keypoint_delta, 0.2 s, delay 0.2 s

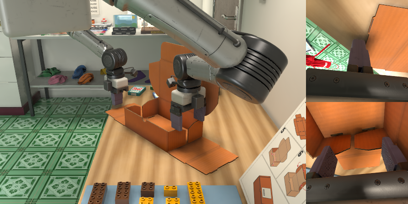R 101 430 872, 1 100 1, 78 -2 63, 84. L -149 486 1171, 0 100 0, 62 0 -79, 0. Base. Camera 510, -1 39 92, 100 1 0

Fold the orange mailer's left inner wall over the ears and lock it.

R499508499493498494500501500 L502510499501501501501501501 B500500500
